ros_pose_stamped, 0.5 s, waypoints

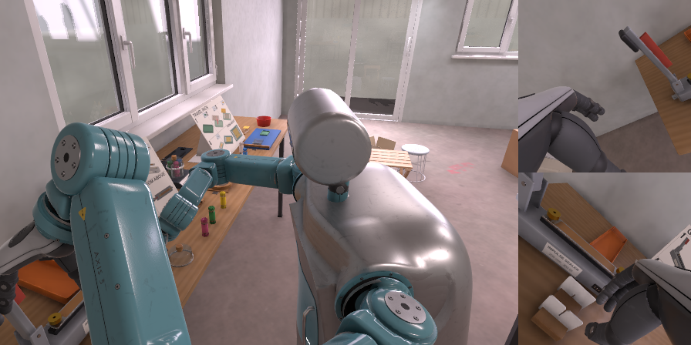R 524 -171 118, 0 0 -100, 90 -43 0, 28, tips 15 26 124, 21 68 125, 4 68 125. L 524 225 412, 0 0 -100, -100 0 0, 96, tips 15 12 123, 21 -106 124, 4 -106 125. Base. Camera 296 557 741, -8 -90 -43, -100 9 -1
right_pose: {position: {x: 0.5239, y: -0.1709, z: 0.1179}, orientation: {x: 0.844, y: 0.536, z: 0.001, w: 0.002}}
right_gripper: {position: 0.0277}
right_thumb: {thumb_x: 0.0152, thumb_y: 0.0257, thumb_z: 0.1243}
right_index: {index_x: 0.0210, index_y: 0.0685, index_z: 0.1252}
right_middle: {middle_x: 0.0042, middle_y: 0.0684, middle_z: 0.1253}
left_pose: {position: {x: 0.5244, y: 0.2248, z: 0.4118}, orientation: {x: 0.708, y: -0.706, z: -0.001, w: 0.002}}
left_gripper: {position: 0.0960}
left_thumb: {thumb_x: 0.0152, thumb_y: 0.0120, thumb_z: 0.1231}
left_index: {index_x: 0.0212, index_y: -0.1057, index_z: 0.1242}
left_middle: {middle_x: 0.0041, middle_y: -0.1062, middle_z: 0.1253}
base: {forward: 0.0000, left: 0.0000, turn_left: 0.000}

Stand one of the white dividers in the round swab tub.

right_pose: {position: {x: 0.5317, y: -0.1608, z: 0.0683}, orientation: {x: 0.848, y: 0.530, z: 0.001, w: -0.002}}
right_gripper: {position: 0.0110}
right_thumb: {thumb_x: 0.0154, thumb_y: 0.0343, thumb_z: 0.1243}
right_index: {index_x: 0.0210, index_y: 0.0604, index_z: 0.1252}
right_middle: {middle_x: 0.0042, middle_y: 0.0583, middle_z: 0.1253}
left_pose: {position: {x: 0.5247, y: 0.2250, z: 0.4115}, orientation: {x: 0.708, y: -0.706, z: -0.001, w: 0.002}}
base: {forward: 0.0001, left: 0.0001, turn_left: 0.000}
